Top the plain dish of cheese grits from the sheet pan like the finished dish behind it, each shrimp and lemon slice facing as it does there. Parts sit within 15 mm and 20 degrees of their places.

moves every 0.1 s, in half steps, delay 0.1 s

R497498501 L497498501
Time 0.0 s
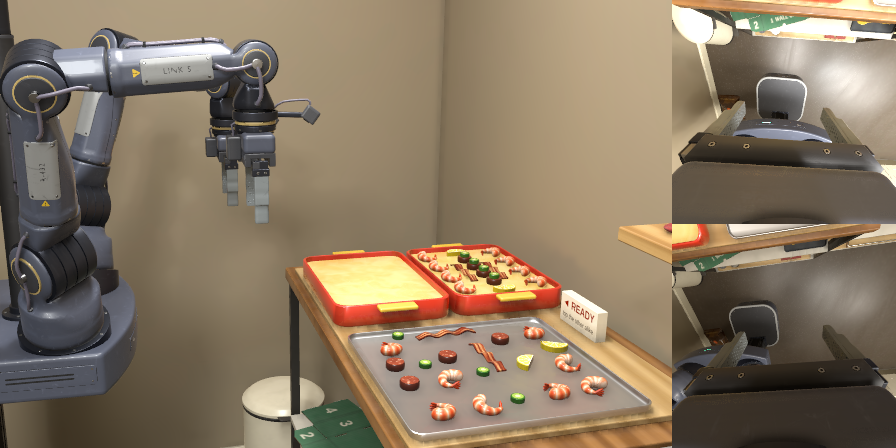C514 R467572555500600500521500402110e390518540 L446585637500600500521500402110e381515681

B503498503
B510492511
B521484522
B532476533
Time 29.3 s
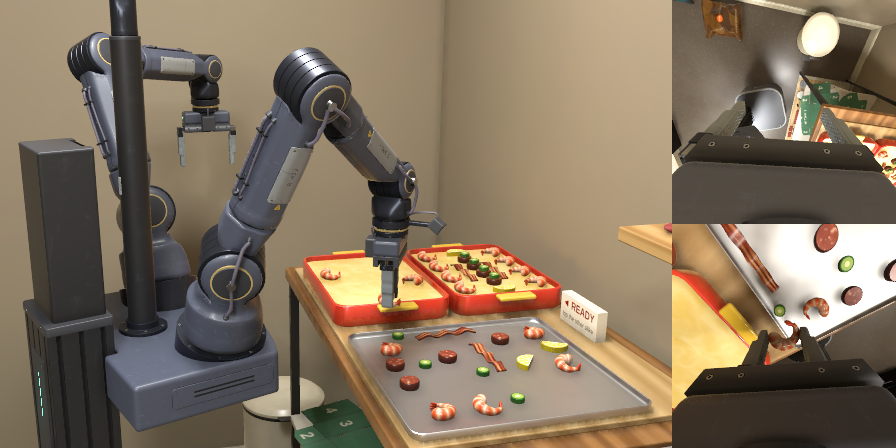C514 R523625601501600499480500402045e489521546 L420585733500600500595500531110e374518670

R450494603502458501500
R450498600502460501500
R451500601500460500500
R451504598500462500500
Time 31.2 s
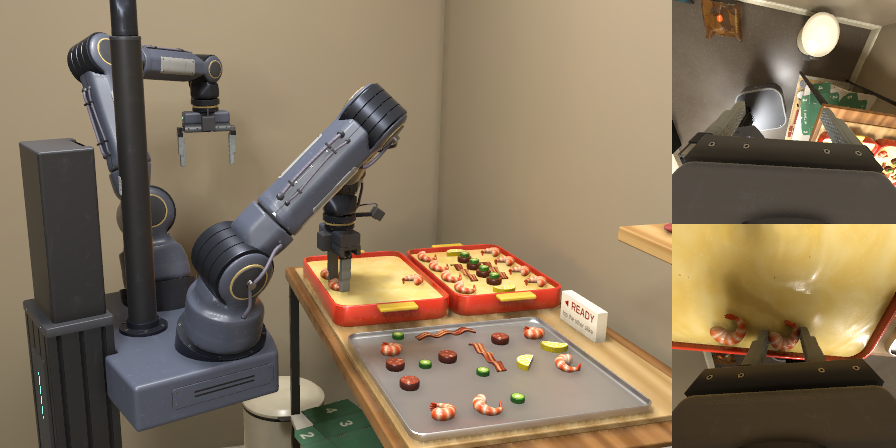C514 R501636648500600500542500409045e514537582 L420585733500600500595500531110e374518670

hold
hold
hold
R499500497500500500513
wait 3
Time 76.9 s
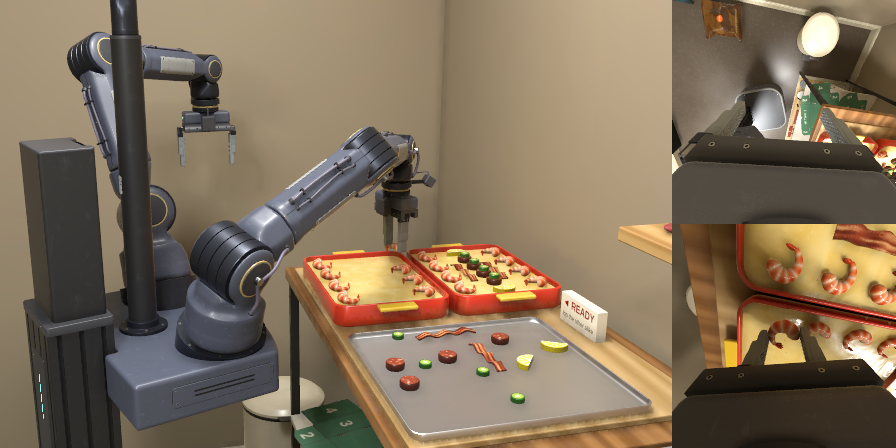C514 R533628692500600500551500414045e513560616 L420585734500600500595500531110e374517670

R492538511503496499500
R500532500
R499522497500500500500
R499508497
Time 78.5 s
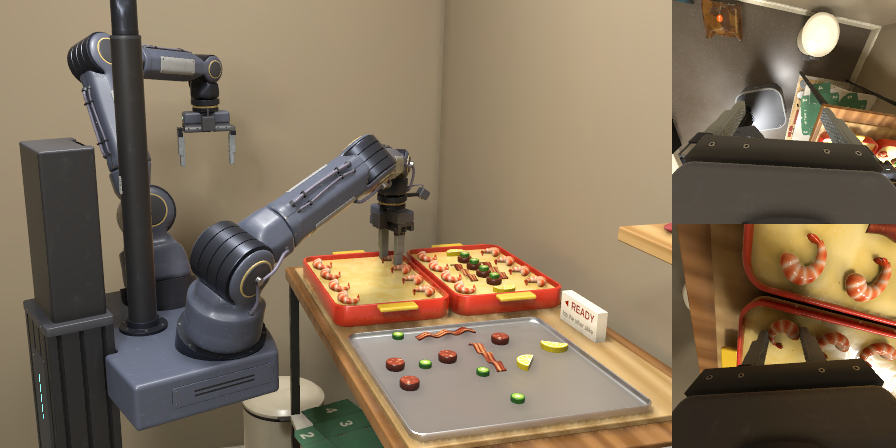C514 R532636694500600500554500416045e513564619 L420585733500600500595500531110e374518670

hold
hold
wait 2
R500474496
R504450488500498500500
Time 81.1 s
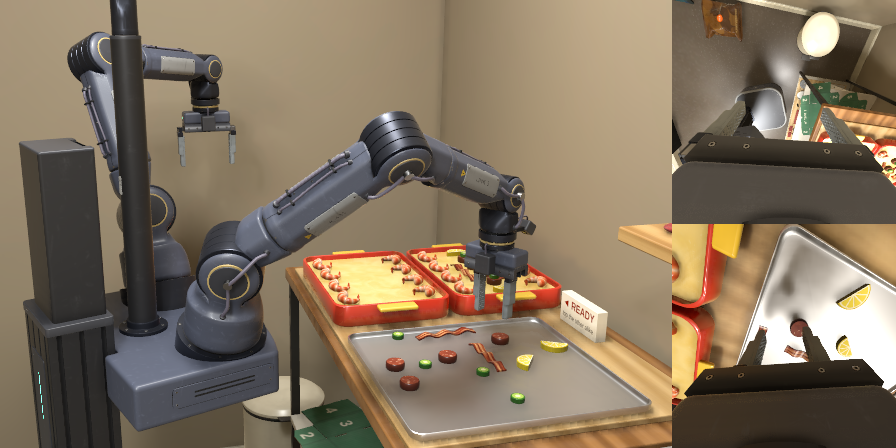C514 R574633600500600501568500427052e521545550 L420585733500600500595500531110e374518670

R506514480
hold
hold
hold
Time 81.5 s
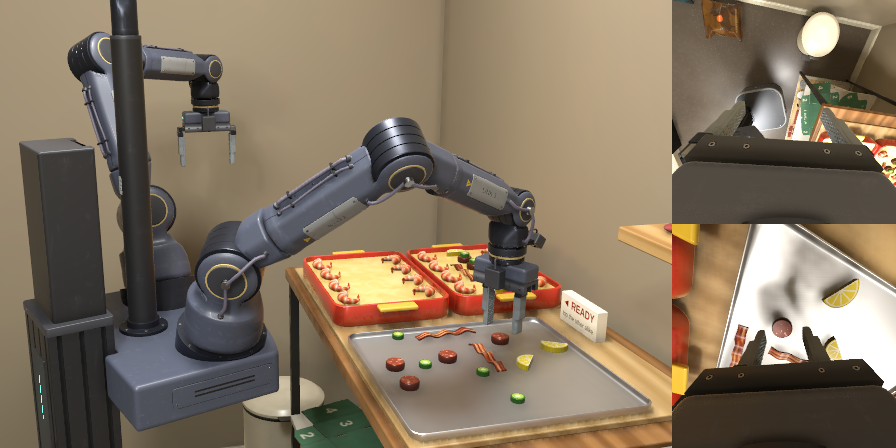C514 R576637594500600501569501428052e521547547 L420585733500600500595500531110e374518670

hold
hold
R498498504
hold
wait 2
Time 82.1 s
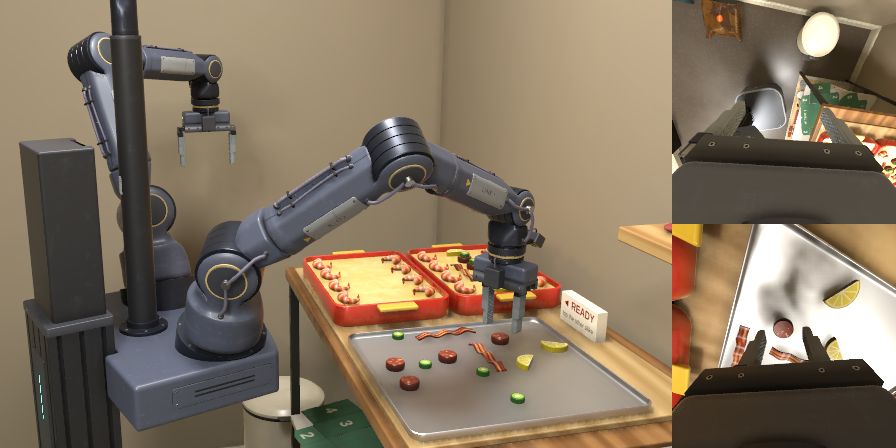C514 R576637595500600500569500428052e521547548 L420585733500600500595500531110e374518670

R497518501500500500492e508512497
R496534503e513520500
R496536503e512518502
R497522501e507510504
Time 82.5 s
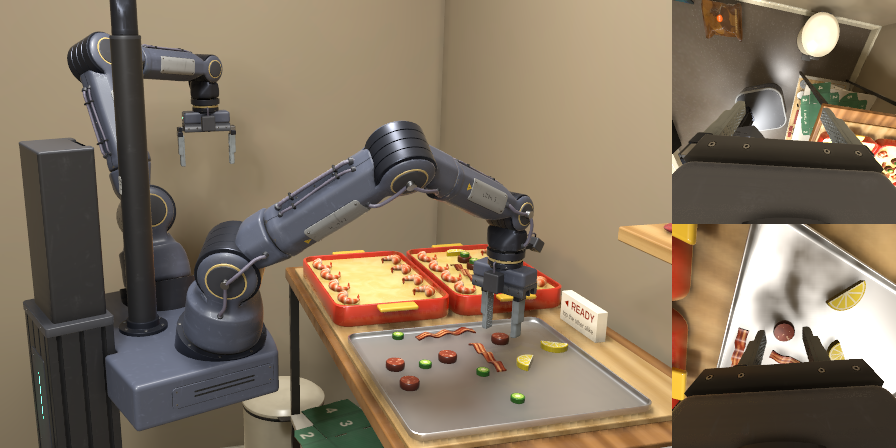C514 R576640595500600500569500428052e523549548 L420585733500600500595500531110e374518670

Re504504502
hold
hold
hold
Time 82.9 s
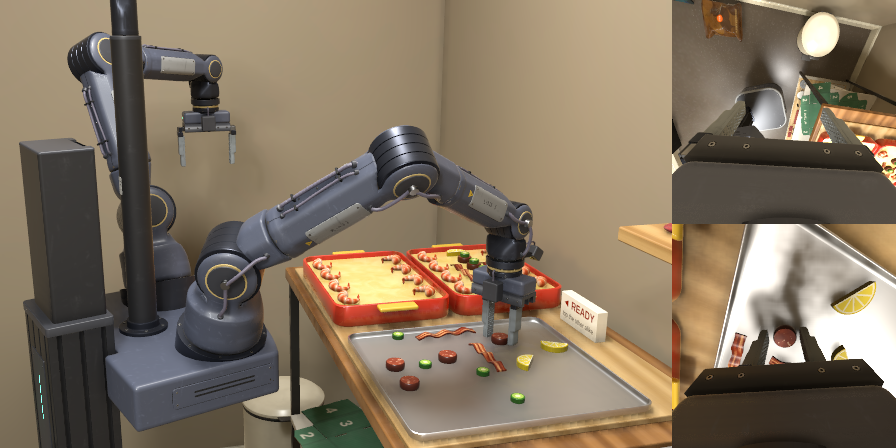C514 R576643595500600500569500428044e523550548 L420585733500600500595500531110e374518670

hold
R498500499498500499485
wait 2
R498498499
hold
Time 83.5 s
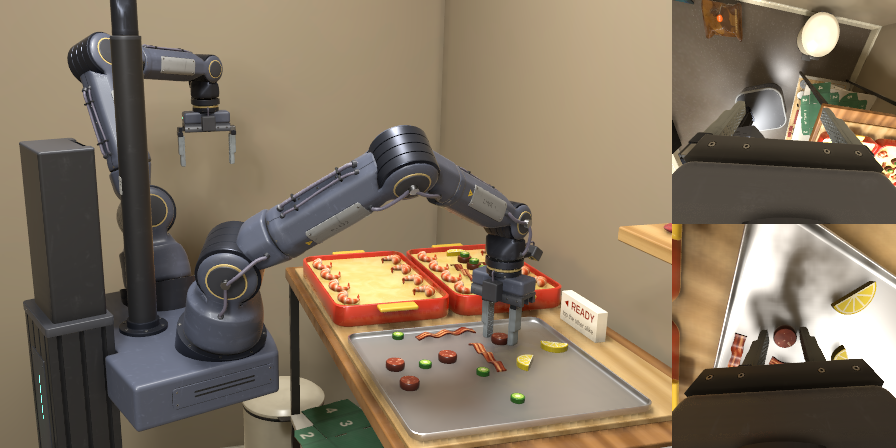C514 R576643595500600500569500428039e523550548 L420585733500600500595500531110e374518670

hold
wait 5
R499498497
hold
hold
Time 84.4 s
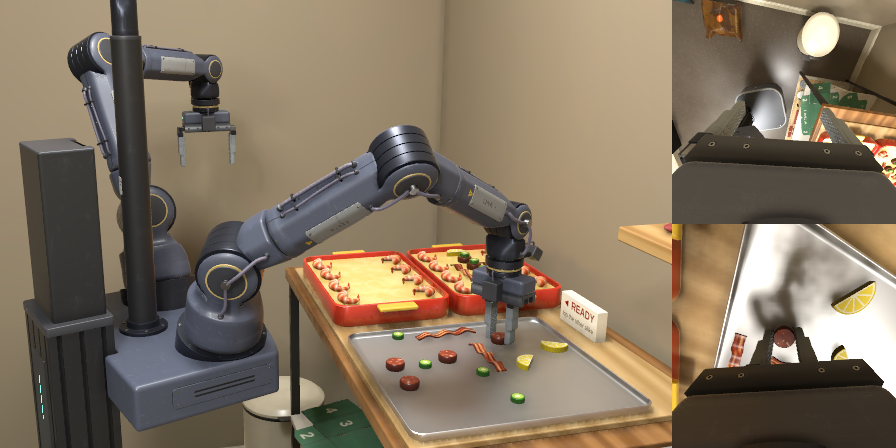C514 R576643595500600500569500428031e523550548 L420585733500600500595500531110e374518670

hold
R496474503
R492452507
R480444526
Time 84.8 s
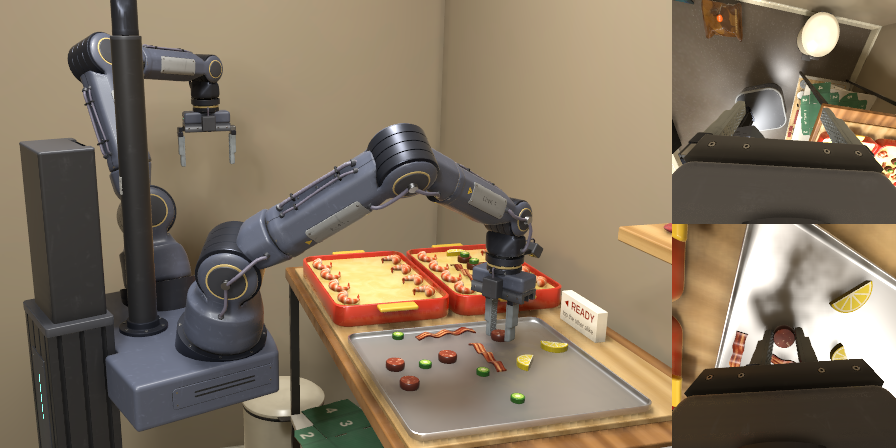C514 R576640596500600500569500428031e523549548 L420585733500600500595500531110e374518670

R464454547
R450462569
R438468583e493484530
R433474589
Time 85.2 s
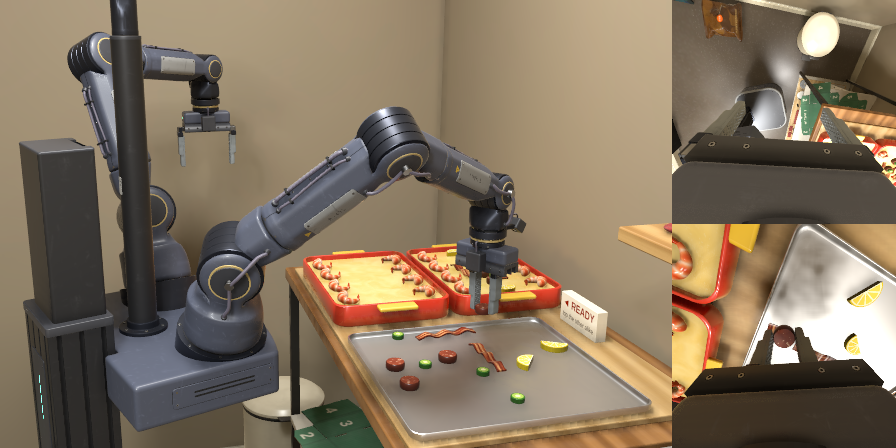C514 R568631607500600500569499428031e520544552 L420585733500600500595500531110e374518670

R433478589
R435482590
R431484592
R432488591502500501500
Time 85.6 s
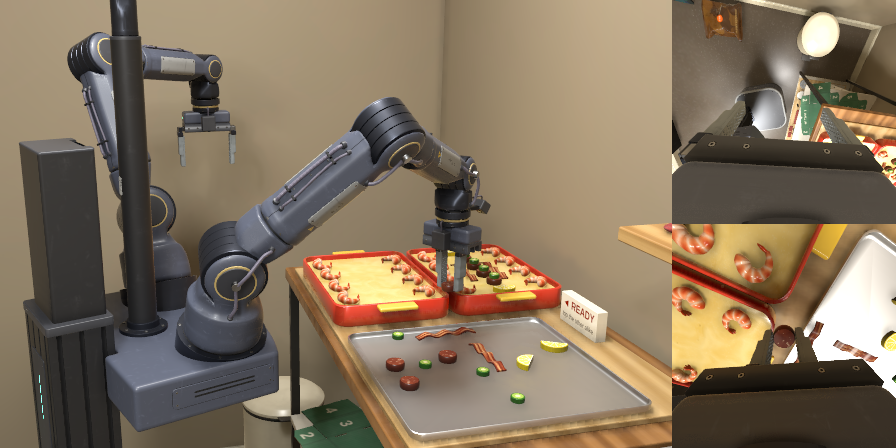C514 R554627626500600499569499428031e519541560 L420585733500600500595500531110e374518670

R432488591e502504556
R433490589e505508559
R435492590e502508564
R434496592e498510572
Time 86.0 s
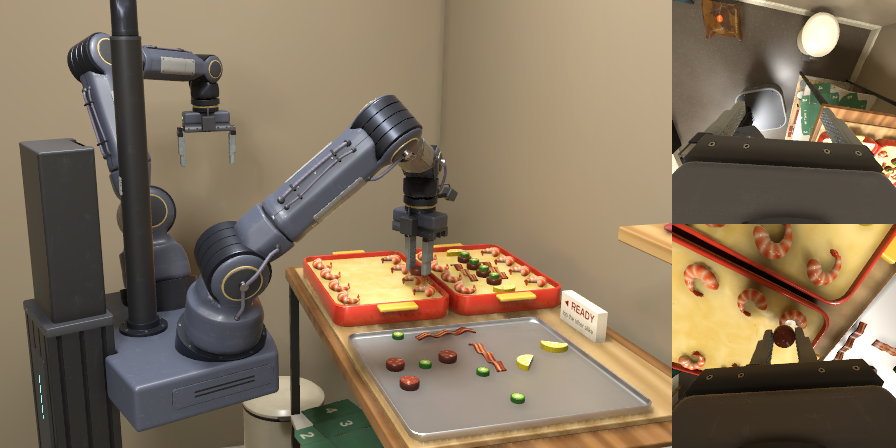C514 R540625645500600500569500428031e519541572 L420585733500600500595500531110e374518670

R433498589e495514574
R433500589
R432502591
R436506588
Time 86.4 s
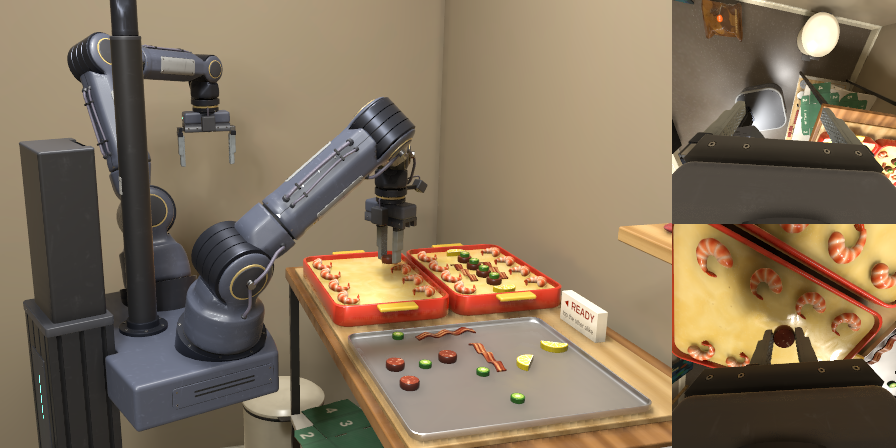C514 R527625664500600500569500428031e518543587 L420585733500600500595500531110e374518670

R443510578
R454516562
R465524545
R480532526e500524530
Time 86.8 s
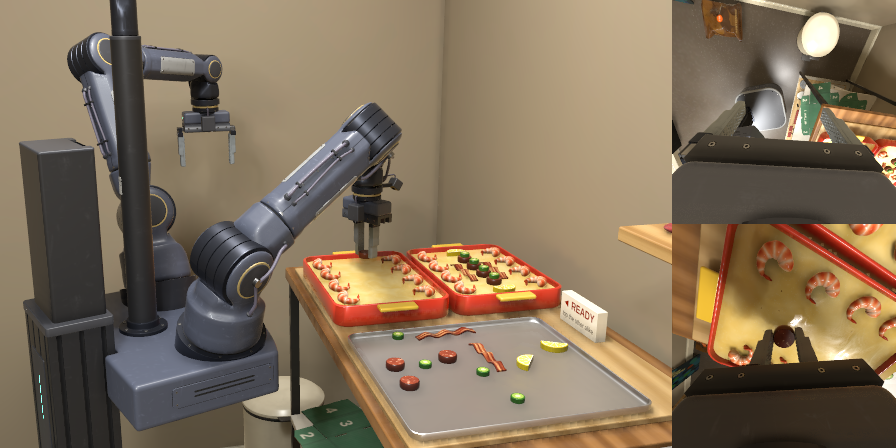C514 R516628680500600500569500428031e513547603 L420585734500600500595500531110e374518670

R491536509e507522517
R497532501e507516508
R499522497e504510505
hold
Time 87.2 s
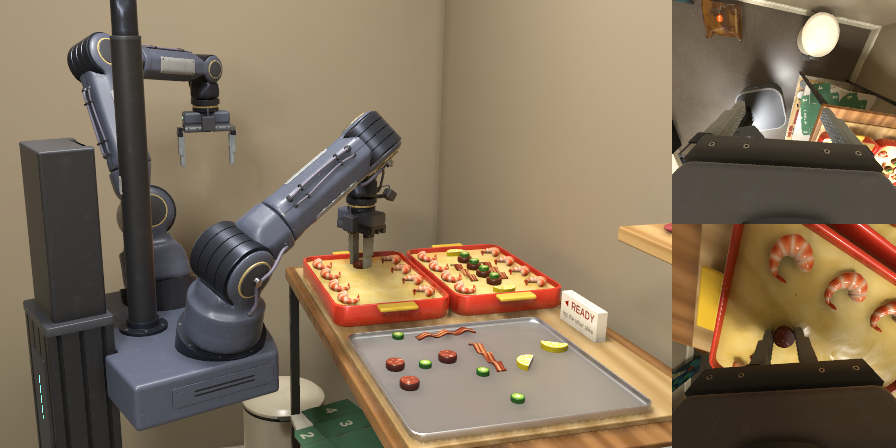C514 R513635682500600500569500428031e514551608 L420585733500600500595500531110e374518670

hold
R499498497
hold
R499498497500500500513
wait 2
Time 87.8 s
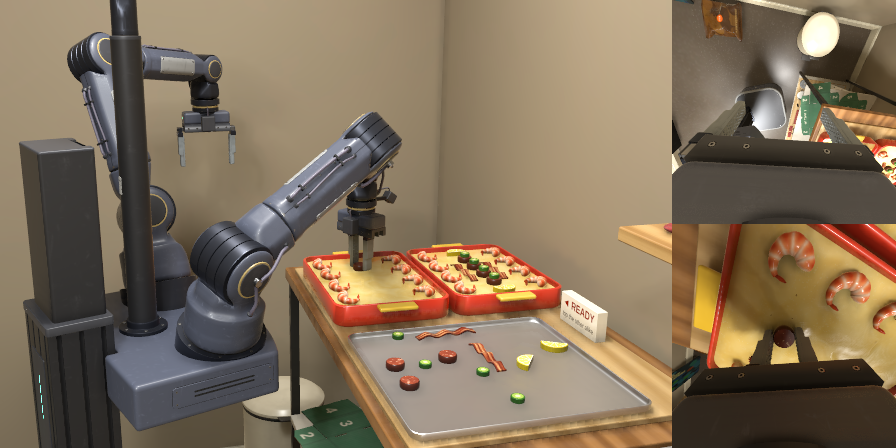C514 R514636682500600500569500428031e514552608 L420585733500600500595500531110e374518670

hold
hold
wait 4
R502500496
hold
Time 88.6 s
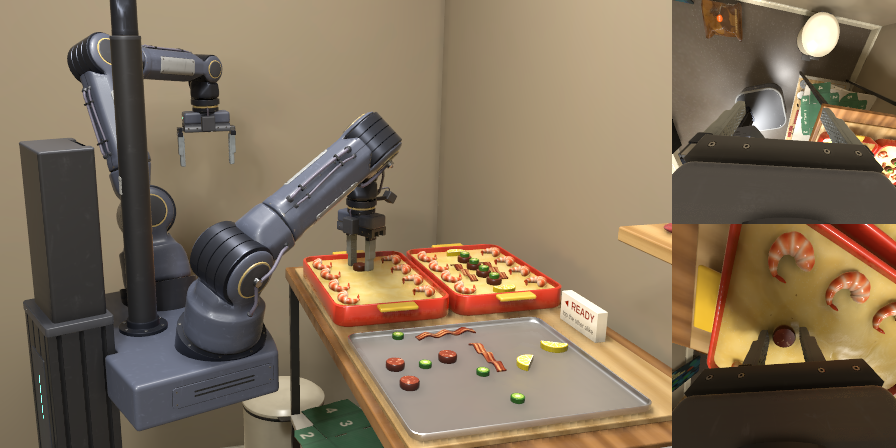C514 R514636682500600500569500428044e514552608 L420585733500600500595500531110e374518670

hold
R499498497
R499494497
R498476495
R499456488
